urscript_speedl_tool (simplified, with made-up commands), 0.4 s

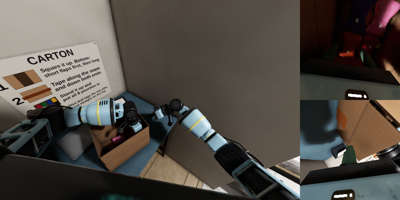R -21 506 412, -83 55 8, -37 -43 -82, 0. L -89 577 332, 5 100 -7, -62 9 78, 68. Base. Head 9 41. Camera 649, 0 66 75, 100 0 0

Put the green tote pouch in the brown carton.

right: speedl(in_tool([0.000, 0.000, 0.000, 0.00, 0.00, 0.00]), a=5)
right: rq_move(255)
left: speedl(in_tool([0.032, 0.002, -0.293, 0.01, 0.00, 0.02]), a=5)
left: rq_move(97)
set_base([0.000, 0.000, 0.000])
set_head([0.00, 0.00])
